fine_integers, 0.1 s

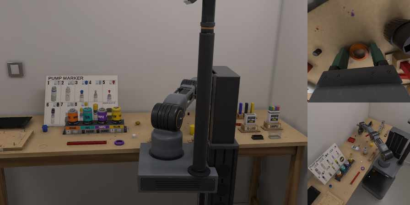R -217 -607 16, 0 -14 -99, -100 6 -1, 61. Base. Camera 131 1247 647, -1 -96 -29, -100 1 1
-21685,-60685,1567,20858,-22138,1498,6065,0,0,0

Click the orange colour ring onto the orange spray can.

-21722,-60702,1646,20867,-22128,1505,3965,6,0,-3
